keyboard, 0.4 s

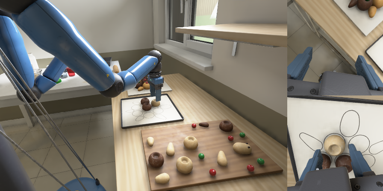R 45 398 819, 0 100 0, 39 0 -92, 58. L -310 286 972, 35 85 39, 74 0 -67, 94. Base. Camera 459, -3 43 90, 100 6 0

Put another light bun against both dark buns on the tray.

R> d21 r21 s65 z7
